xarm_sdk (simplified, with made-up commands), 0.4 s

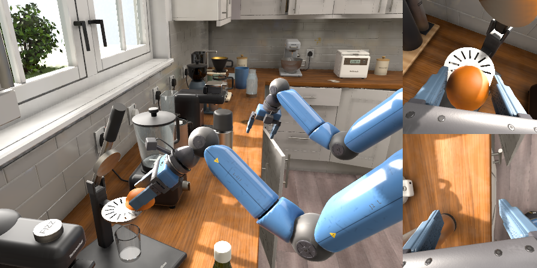R 636 -418 167, 34 -13 -93, -86 -45 -26, 94. L 711 264 221, 64 41 -64, 53 -85 -1, 71. Camera 213 767 671, 48 -79 -38, -86 -51 -2
right.set_servo_cartesian([636.3, -418.3, 167.1, -164.7, -15.1, -66.5])
right.set_gripper_position(850)
left.set_servo_cartesian([710.6, 263.8, 221.0, -179.4, -50.0, 31.8])
left.set_gripper_position(645)

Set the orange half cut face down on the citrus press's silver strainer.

right.set_servo_cartesian([636.2, -418.4, 167.0, -164.7, -15.1, -66.5])
left.set_servo_cartesian([748.8, 288.4, 206.4, -180.1, -49.9, 31.9])
left.set_gripper_position(633)
